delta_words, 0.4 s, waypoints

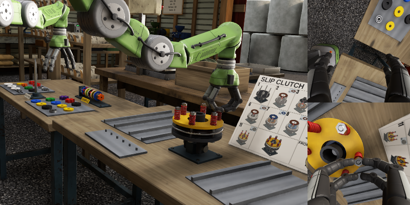R 244 273 1118, 0 100 0, 97 0 24, 13, tips 19 -15 130, 18 14 130, -18 10 129, -18 -9 129. L -427 214 1585, 0 100 0, 46 -1 89, 126, tips 19 74 147, 18 -74 147, -18 -74 146, -18 74 147. Base. Camera 1250, 1 22 98, 100 -6 0

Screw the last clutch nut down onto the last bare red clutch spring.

R right 5 away 4 ccw 22 open 4t500498500i500502500m500502500r500498500 L right 0t500499501i500501500m500500500r500501499 B500500500
